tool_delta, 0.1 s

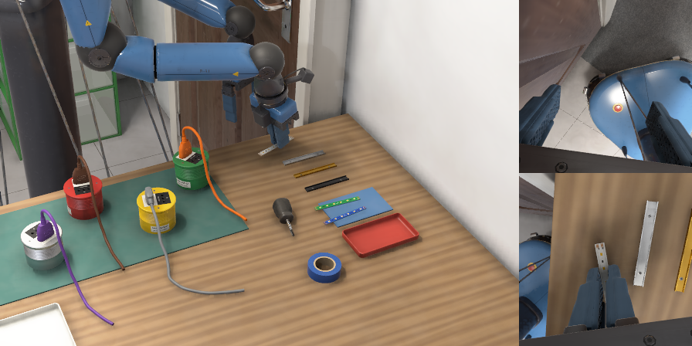R 64 1079 1530, 16 97 19, 69 2 -72, 9. L -14 1152 1765, 7 100 -5, -61 0 -79, 94. Camera 1898, 1 61 79, 100 -2 0

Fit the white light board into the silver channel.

R517516503499500515497 L500500500
